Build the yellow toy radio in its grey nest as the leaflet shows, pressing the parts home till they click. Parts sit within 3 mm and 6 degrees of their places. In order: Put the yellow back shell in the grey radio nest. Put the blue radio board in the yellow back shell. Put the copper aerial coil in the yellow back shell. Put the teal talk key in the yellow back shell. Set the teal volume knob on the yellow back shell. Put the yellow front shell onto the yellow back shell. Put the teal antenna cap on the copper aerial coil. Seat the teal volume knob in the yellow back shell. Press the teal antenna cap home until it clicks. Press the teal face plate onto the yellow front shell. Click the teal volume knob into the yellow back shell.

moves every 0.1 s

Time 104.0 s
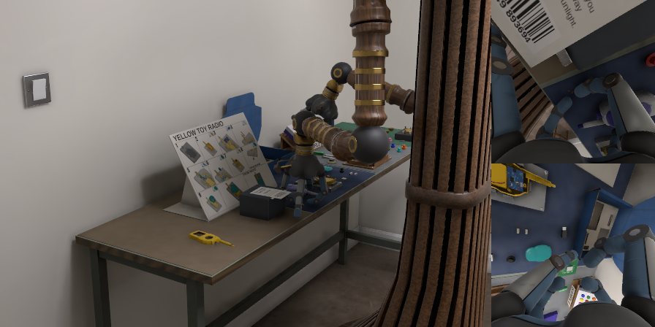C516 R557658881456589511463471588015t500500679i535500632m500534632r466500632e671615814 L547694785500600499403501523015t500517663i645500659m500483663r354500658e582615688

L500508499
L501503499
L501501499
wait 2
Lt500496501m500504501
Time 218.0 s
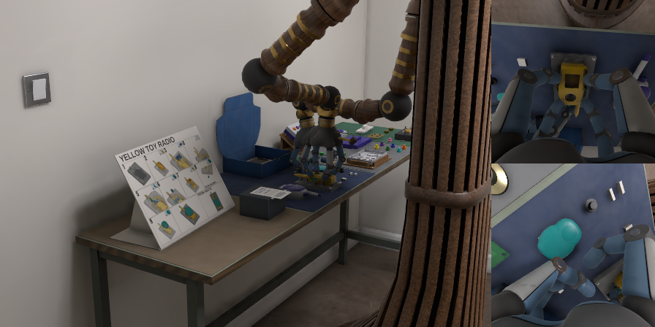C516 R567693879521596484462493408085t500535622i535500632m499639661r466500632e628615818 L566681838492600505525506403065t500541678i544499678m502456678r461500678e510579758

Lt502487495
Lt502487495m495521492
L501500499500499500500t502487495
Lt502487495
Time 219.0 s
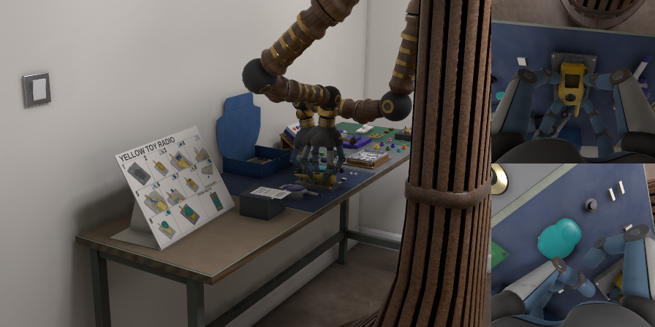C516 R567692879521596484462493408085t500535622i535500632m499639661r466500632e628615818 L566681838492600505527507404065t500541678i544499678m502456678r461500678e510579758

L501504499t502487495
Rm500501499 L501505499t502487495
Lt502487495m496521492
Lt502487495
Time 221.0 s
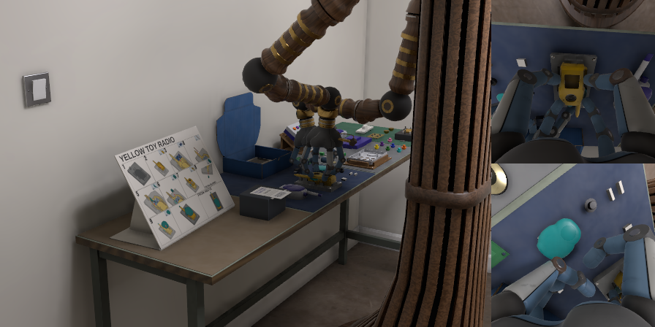C516 R567692879521596484462493408085t500535622i535500632m499639661r466500632e627615818 L566682838492600505524507403065t500540677i544497678m500456677r462504677e510579758

L501505498
L501503498
L501501498
L501500499
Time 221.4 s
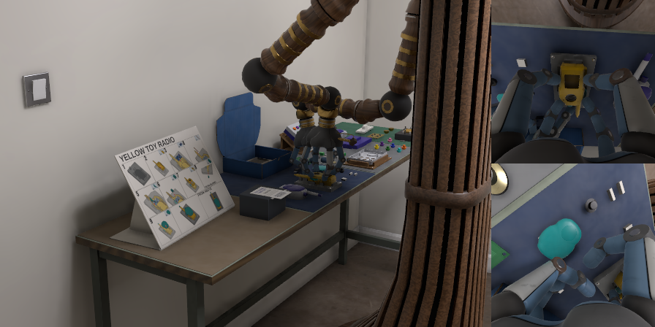C516 R567693879521596484462493408085t500535622i535500632m499639661r466500632e628615818 L566682838492600505524507403065t500540677i544497678m500456678r463504677e510579758

hold
Lt500487495r514495494
hold
Lr512492495
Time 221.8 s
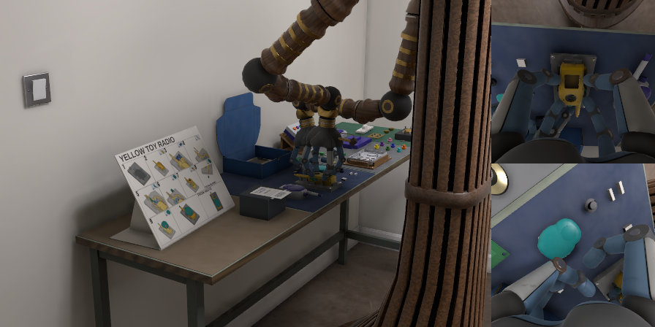C516 R567692879521596484462493408085t500535622i535500632m499639661r466500632e628615818 L566681838492600505524507403065t500540677i544497678m500456678r465506676e510579758

hold
hold
hold
hold
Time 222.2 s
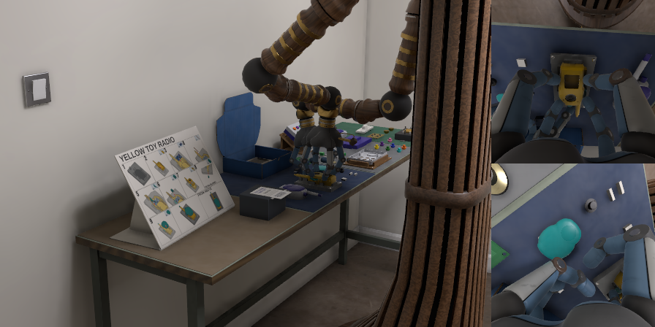C516 R567692879521596484462493408085t500535622i535500632m499639661r466500632e628615818 L566681838492600505524507403065t500540677i544497678m500456678r465506676e510579758

hold
Li479504492m501522492r512491495
hold
hold
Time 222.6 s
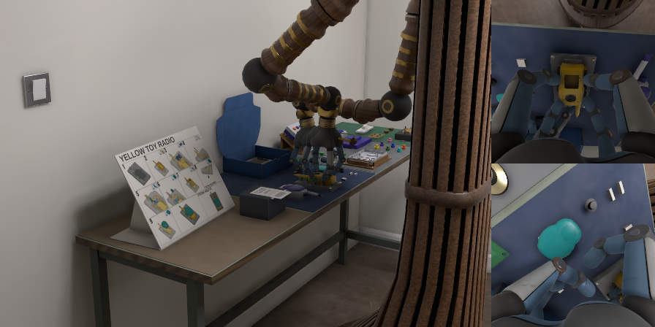C516 R567692879521596484462493408085t500535622i535500632m499639661r466500632e628615818 L566681838492600505525507403065t500540677i544497678m500456678r465506676e510579758

hold
Lm501521492r511493495
Lt500494498i490502497m500510497r505496498
L500500499t500501500i500500501m500500501r499500500
Li501500500m500499500
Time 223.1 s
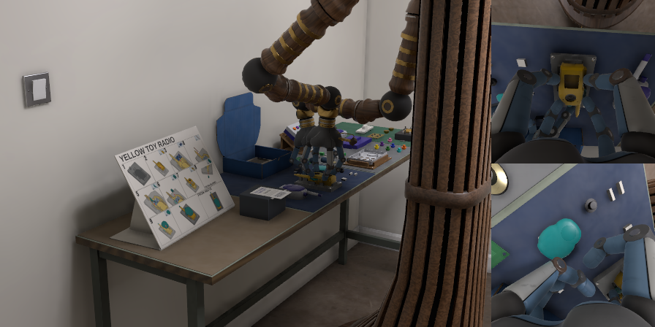C516 R567692879521596484462493408085t500535622i535500632m499639661r466500632e628615818 L566681838492600505524507403066t500541678i545496679m500456678r464506676e510579758

Lt500502500i501500500m500498500r498500500
Lt500502500i501500499m500497500r497500500
L501500499t500503500i503501499m500496500r496500500
L501496499t500508501i506502500m500493501r490498502
L500492499t500509501i506503500m500495500r489496502
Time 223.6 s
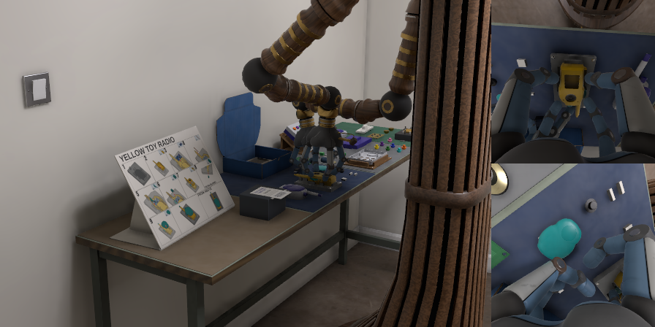C516 R567692879521596484462493408085t500535622i535500632m499639661r466500632e628615818 L566681838492600504525506403075t500546678i549497678m500451678r459505677e510579758

L499489498t500506501i502502501m500498500r491496502
L499488497t500502500r495497501
L498488496e493494500
L498489496t500499500i499501500e493493500
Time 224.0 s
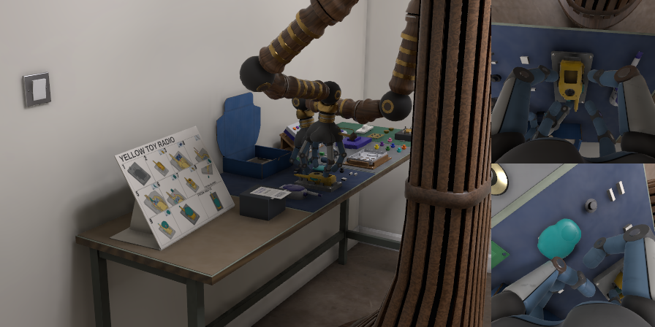C516 R567692879521596484462493408085t500535622i535500632m499639661r466500632e628615818 L566676837492600505525506403083t500551678i551499679m500449678r451501678e508577757

L499493497i500501500r499499500
hold
hold
hold
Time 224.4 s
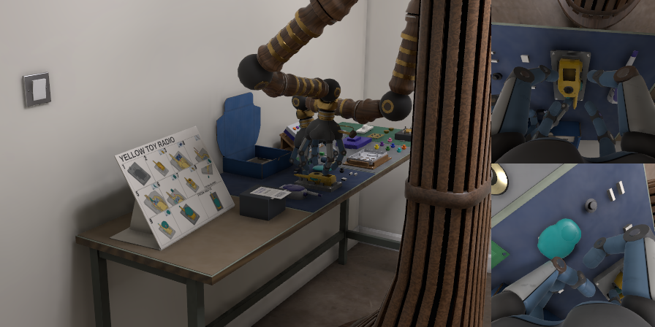C516 R567692879521596484462493408084t500535622i535500632m499639661r466500632e628615818 L565674837492600504525506403082t500550679i551500679m500449678r450500678e507576757

L494494498503500499500t500495500i494500500m500505500r505500500
L486487497506500499500t500489500i489500500m500510500r510500500
L476478495510500499500t500489500i488500500m500511500r511500500
L468471494512500500500t500499500i498500500m500501500r501500500
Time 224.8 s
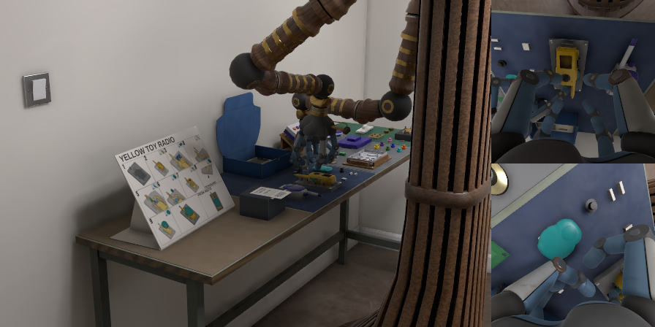C516 R567693879521596484462492408084t500535622i535500632m499639661r466500632e628615818 L558667836493599516525517405062t500540679i541500679m500458679r459500679e501574749

R499499499 L462465492512500501500t500491497i486500495m500513496r513500496e469480460
R499499501 L459463492512500503500t500498500i497500500m500502500r502500500e470476461
R499499502 L457463491510500504500t500498501m500502501r503500501
R500498502 L456464489507500505500t500498499i496500499m500504499r504500499
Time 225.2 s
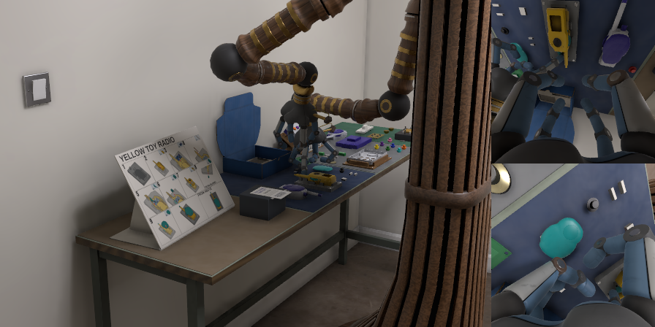C516 R566692880521596484462493408085t500535622i535500632m499639661r466500632e627615818 L539651833489594532524533409056t500537679i536500678m500462678r463500678e488565731

R501492503 L456465487504499505500t500484493i478500490m500522490r522500490
R503486504 L456466486503499505500t500498500i498500500m500502500r502500500e481471472
R505481504502500502500 L455467485502499505500t500495499i493500498m500507498r508500498e482468474
R509478505504501504500 L456469484500499505500t500510505i514500506m500488506r487500506e484468475
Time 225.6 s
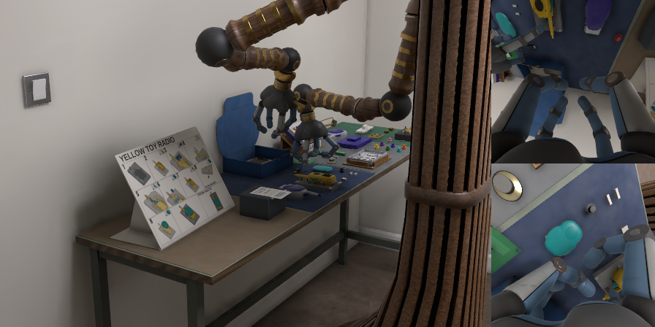C516 R568686882519597486462494408085t500535622i535500632m499639661r466500632e628615819 L519636827482592535522539411038t500530676i526500675m500472675r474500675e479552718

R513476506509502508500 L460472484499499505500t500507503e487471478
R516474507513503512500 L463474485499499504500e490473480
R520471507514505514500 L465477485499499504500i504500501e491473480
R523468508515506515500e565497497 L464478485498499504500
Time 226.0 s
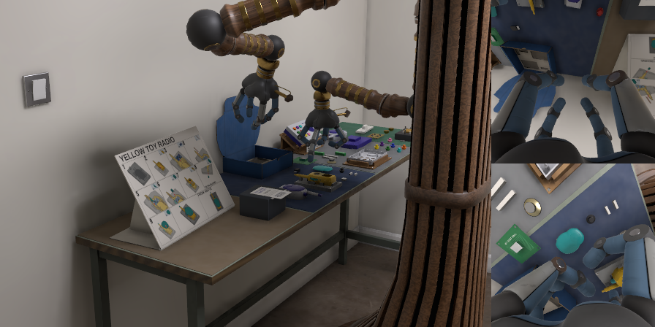C516 R574674886502600505457505410085t500535622i535500632m499639661r466500632e652617820 L502626821476591534521539410055t500537679i537500679m500463679r463500679e474540707

R525467508515506515500e561494487 L463480484497499503500
R529461508514507515500e560490484 L458482480496499502500
R533457509512506514500e556488486 L453485476494499500500
R532458511509505510500e541489489 L451488473492499498500
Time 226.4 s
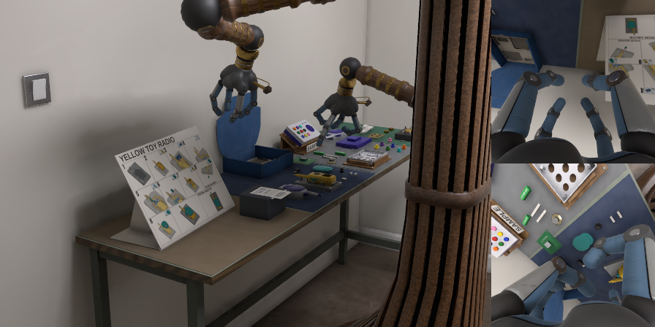C516 R587656891483595525447513416084t500535622i535500632m499639661r466500632e679613814 L482618811474593527521532408055t500537679i537500679m500463679r463500679e471527698

R529462511506504505500 L451492471490499495500
R522472509504503503500 L451495469489499492500
R515482506503502502500 L451497469489499490500
R508491503 L451498468489499489500
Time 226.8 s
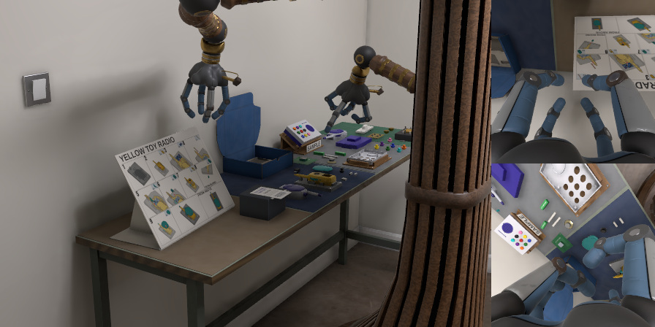C516 R594645894480593532443515419084t500535622i535500632m499639661r466500632e688610811 L460617798486598511525514404055t500537679i537500679m500463679r463500679e471516691

R504497501 L452498468489499487500
R502500500500500501500 L457499471490500487500e498497509
R501500500 L463501475491500487500e497499515
R501500500500500500500 L473503481493500490500
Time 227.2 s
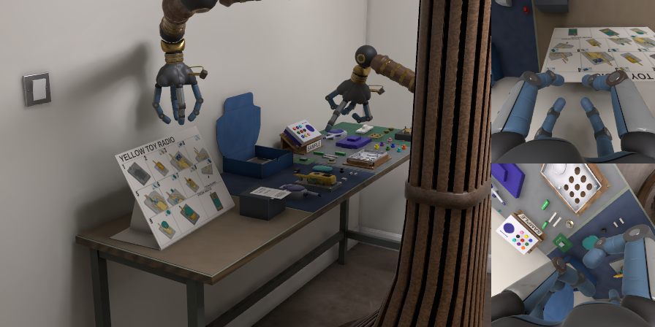C516 R595645894479593532443515419085t500535622i535500632m499639661r466500632e689609810 L442617785507600497527495404055t500537679i537500679m500463679r463500679e470514693

L483504487495500494500
L493508493497500497500
L500511497
R502500500 L502507499
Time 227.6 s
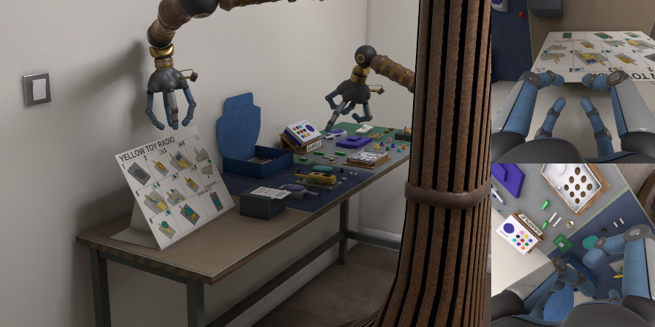C516 R595645894479593532443515419085t500535622i535500632m499639661r466500632e688610810 L439621782512599494526491404055t500537679i537500679m500463679r463500679e470517696

hold
hold
L501500500
hold
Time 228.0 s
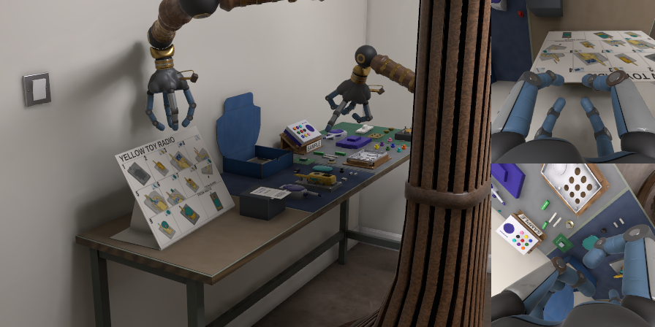C516 R595645894479593532443515419085t500535622i535500632m499639661r466500632e688610810 L439622782511599494526491404055t500537679i537500679m500463679r463500679e470518696

hold
R502500501
hold
hold
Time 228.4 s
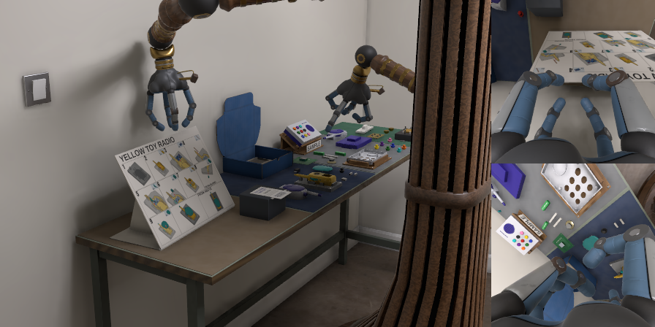C516 R595645894479593532443515419084t500535622i535500632m499639661r466500632e688610810 L439622782511599494526491404055t500537679i537500679m500463679r463500679e470518696

hold
L504506496
L507512494
L509515493
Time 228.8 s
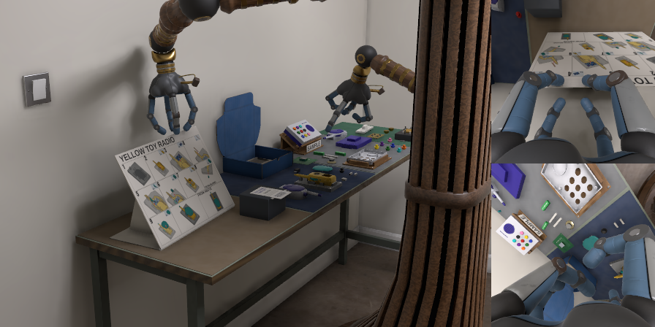C516 R595645895479593532443515419084t500535622i535500632m499639661r466500632e688610810 L441625781511599493526491404055t500537679i537500679m500463679r463500679e470519695

L509515495e502507497
L508513496e501506500
R501500500 L507511497e501505500
L505506498
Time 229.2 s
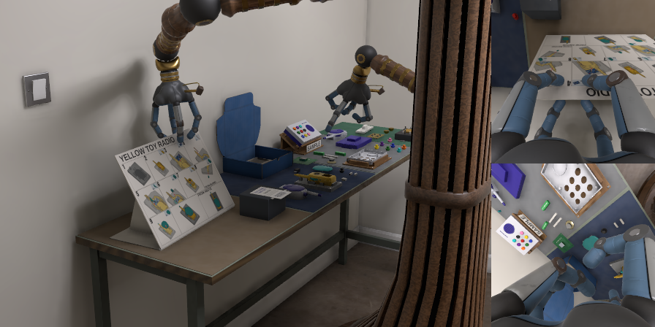C516 R595645894479593532443515419085t500535622i535500632m499639661r466500632e688609810 L443631779511599493526491404055t500537679i537500679m500463679r463500679e471522693

hold
hold
hold
hold
L502499501
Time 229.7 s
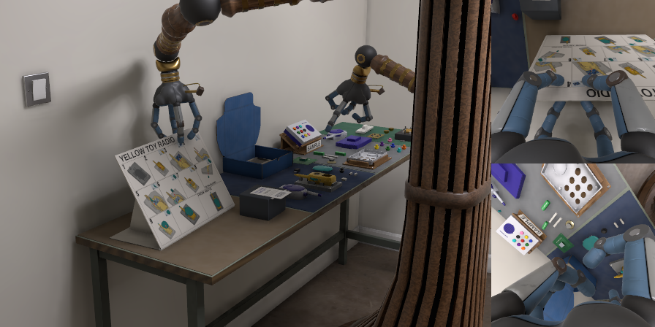C516 R595645894479593532443515419085t500535622i535500632m499639661r466500632e688610810 L443631779511599494526491404055t500537679i537500679m500463679r463500679e471522693

hold
hold
hold
Lt500494500i495500500m500505500r505500500
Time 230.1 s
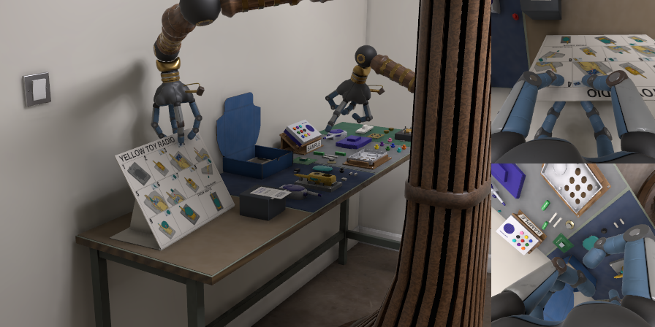C516 R595645894479593532443515419085t500535622i535500632m499639661r466500632e688610810 L444631779511599493526491404055t500537679i537500679m500463679r463500679e471522693

hold
Lt500494500i495500500m500505500r506500500
Lt500494500i494500500m500505500r506500500
Lt500494500i495500500m500505500r506500500
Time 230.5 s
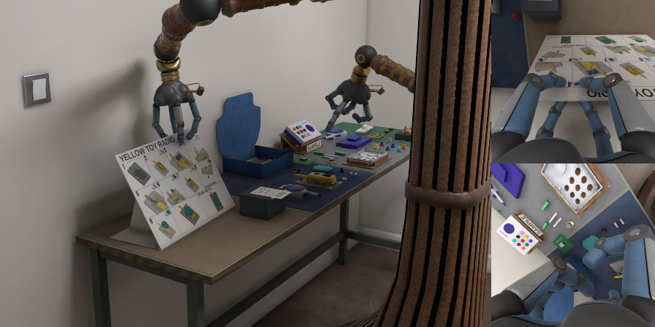C516 R595645894479593532443515419085t500535622i535500632m499639661r466500632e688610810 L444631779511599494526491404042t500529679i531500679m500468679r469500679e471522693

Lt500494500i494500500m500506500r506500500
Lt500494500i494500500m500506500r506500500
Lt500494500i494500500m500506500r506500500
Lt500494500i494500500m500506500r506500500
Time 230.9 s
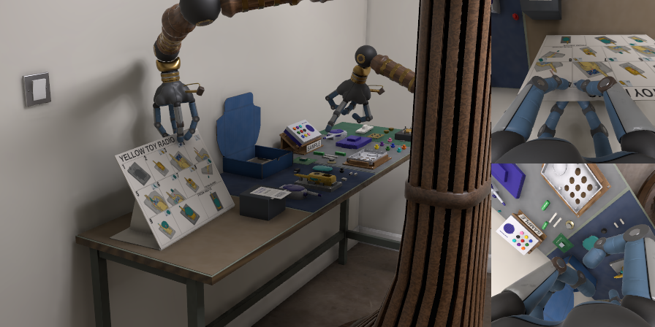C516 R595645894479593532443515419084t500535622i535500632m499639661r466500632e688610810 L444631779511599494526491404027t500522679i524500679m500475679r476500679e471522693

Lt500494499i494500499m500506499r506500499
Lt500494499i494500499m500506499r506500499
Lt500494500i494500500m500506500r506500500
Lt500501500i495500500m500505500r505500500
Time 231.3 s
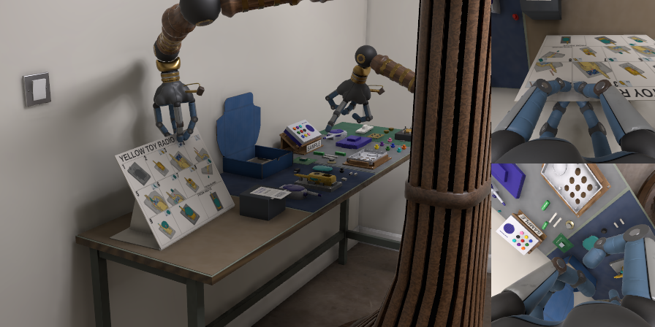C516 R595645894479593532443515419084t500535622i535500632m499639661r466500632e688610810 L444631779511599493526491404014t500515679i518500679m500482679r483500679e471522693

Lt500502500i495500500m500505500r505500500
Li494500499m500501499r501500499
Lt500495498i495500497m500505497r505500497
Lt500490496i489499493m500510494r511500493
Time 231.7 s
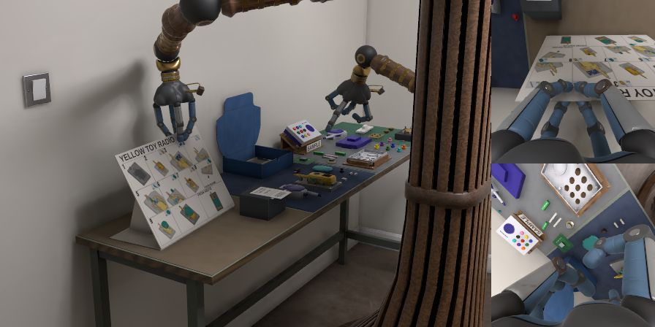C516 R595645895479593532443515419085t500535622i535500632m499639661r466500632e688610810 L444631779511599494526491404012t500516679i514501680m499485679r485500679e471522694

Lt500487494i484499490m501516491r517500490
Lm501516491r517501490
Lt500495497i490498495m502511494r512502494
hold
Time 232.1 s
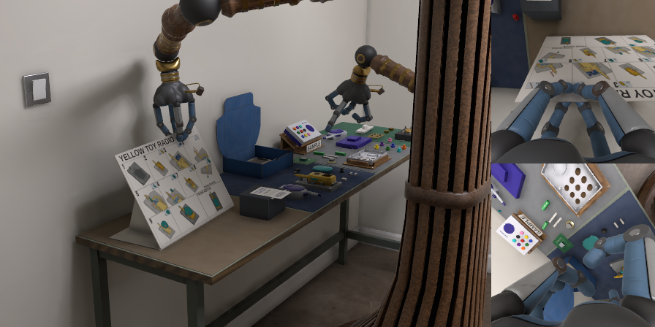C516 R595645894479593532443515419085t500535622i535500632m499639661r466500632e688610810 L444631779511599493526491404007t500512678i513501678m499486678r486499679e471522694

hold
Li491497495r512502493
L504499504
L508499511
L513499518t500494497i490496494m502512493r513502493
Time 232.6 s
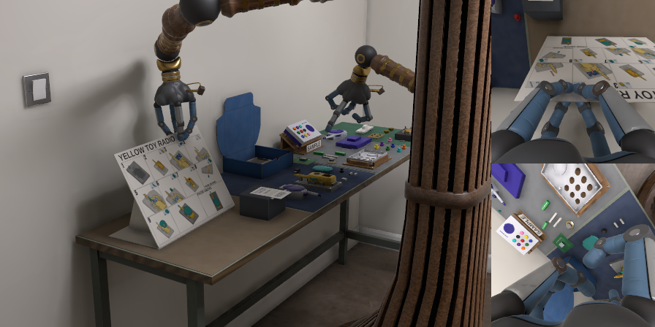C516 R595645894479593532443515419085t500535622i535500632m499639661r466500632e688610810 L445631781511599493526491404007t500512678i512502678m499486678r486499679e471522695

L517500524t500493496m502514492r514503491
L518499526t500492495i488495492m502515491r516503490e498502520
L518498526i487494492m502516490r517503490e498500521
L518498525e498500522
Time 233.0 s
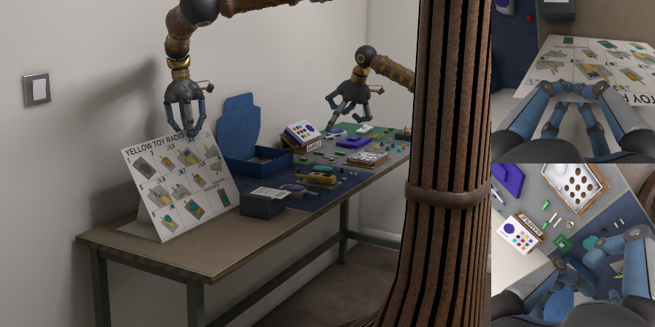C516 R595645895480593532443515419085t500535622i535500632m499639661r466500632e688609810 L452631792511599493526490404005t500512677i513503678m499487678r487498678e470523703

L518499525i487493492r516504490
L518499525
L518499525t500491495m501515491
L518499526i487492492r516505490e501504521
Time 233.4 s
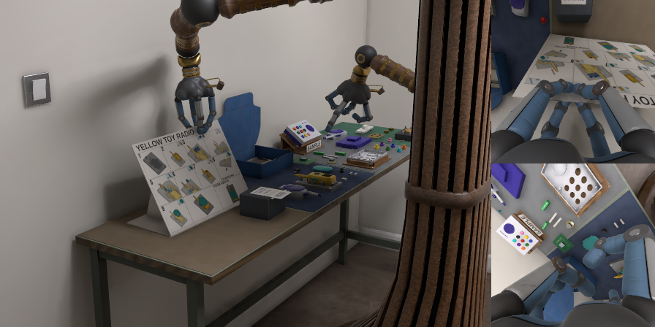C516 R595645894479593532443515419084t500535622i535500632m499639661r466500632e688610810 L460631803511599493526490404005t500511677i513503678m500487678r487498678e470525712

L517499526i487491493r516506491e501502523
L518500526e502503523
L519500526r516507491e502502524
L518500525i487490492r516508490
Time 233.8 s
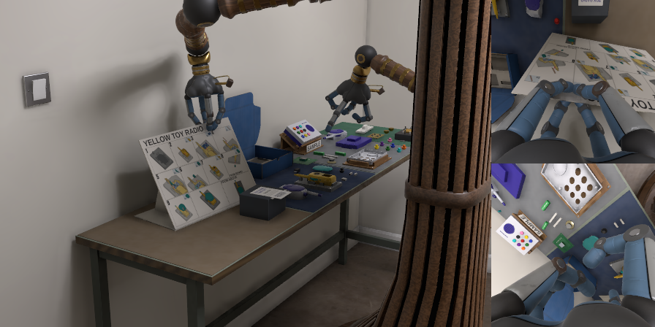C516 R595645895480593532443515419084t500535622i535500632m499639661r466500632e688609810 L467631815511599493526490404004t500511677i513503678m500487678r487497678e471525722

L518499525
L518499525i487489492r516509490
L518500525
L516499523e504500522
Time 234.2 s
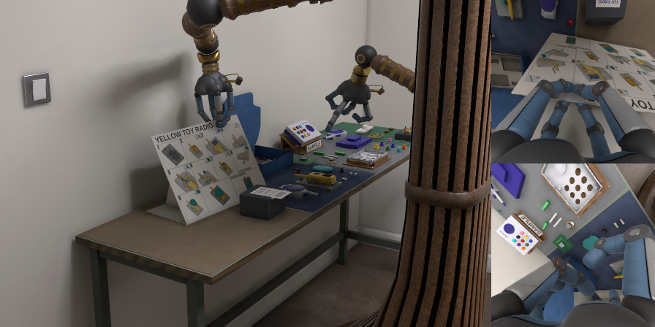C516 R595645895479593532443515419085t500535622i535500632m499639661r466500632e688609810 L474631826512599493525490404004t500510677i513503678m500487678r487497678e473527732

L513499519r516510490
L509499512
Lr516511490
L501499500
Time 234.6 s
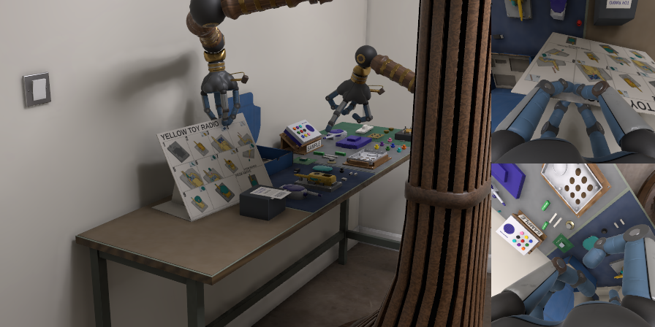C516 R595645895479593532443515419085t500535622i535500632m499639661r466500632e688610810 L478631832511599493525490404004t500510677i514503678m500487678r487497678e474527738

hold
hold
Lm500515491
hold
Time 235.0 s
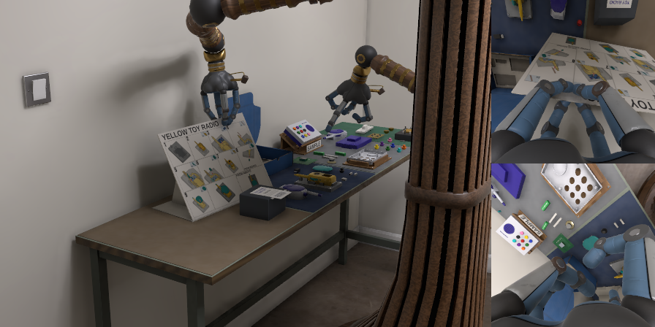C516 R595645895479593532443515419085t500535622i535500632m499639661r466500632e688610810 L478631832511599493525490404004t500510677i514503678m500487678r487498678e474527738

L500500499
hold
hold
L503500500501497501500
L506500502501495501500
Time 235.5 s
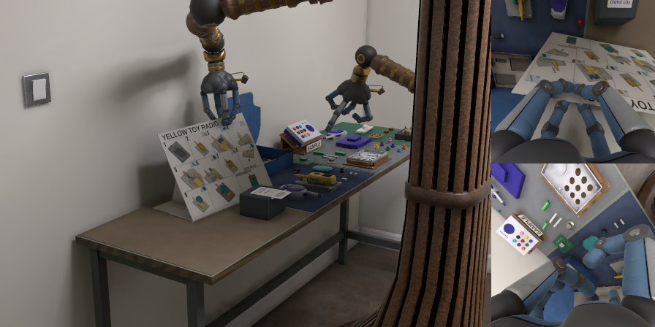C516 R595645895479593532443515419085t500535622i535500632m499639661r466500632e688610810 L478631832511599493527490404004t500510677i513504678m500487678r487497678e474527738

L508499503500495501500
L509499504500494501500m499514491
L508499505501494501500
L507500504501495500500
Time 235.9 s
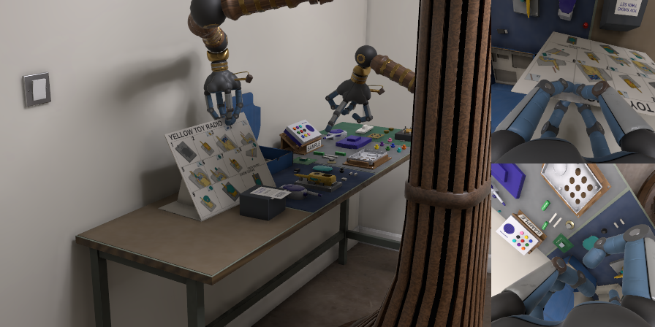C516 R595645895479593532443515419084t500535622i535500632m499639661r466500632e688610810 L481631834512599494534490406004t500510677i514504678m500487677r487497678e474528739

hold
hold
hold
Rt500496508i502500506m500500501r497500506 Lm500514492
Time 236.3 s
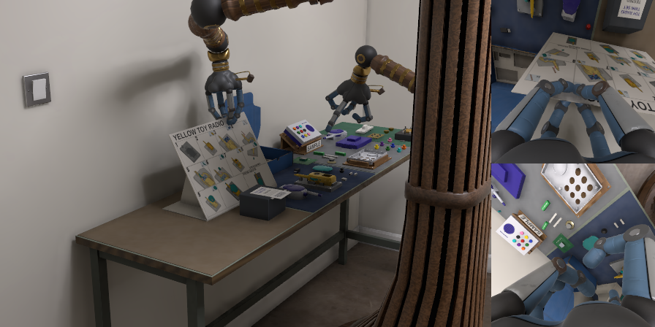C516 R595645895479593532443515419084t500535622i535500632m499639661r466500632e688610810 L482631834512599494536490407004t500510677i514503678m500487677r487498678e474528739

Rt500475535i520500530m500493506r479500530
Rt500424561i563500543m500482513r439500544 L502500499
Rt500377548i593500525m501474515r403500522
Rt500395520i586500495m501478512r420500500
